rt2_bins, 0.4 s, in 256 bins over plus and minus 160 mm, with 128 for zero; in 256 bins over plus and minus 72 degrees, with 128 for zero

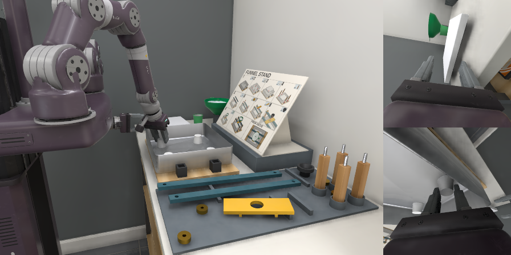R 334 180 52, 26 34 -91, -79 61 0, 34. L 286 484 45, 99 9 -8, -8 -1 -100, 62. Base. Camera 192 -804 406, 26 92 -30, 96 -27 -1

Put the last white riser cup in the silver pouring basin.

0 128 128 128 128 128 128 109 128 128 128 128 128 128 87 128 128 128
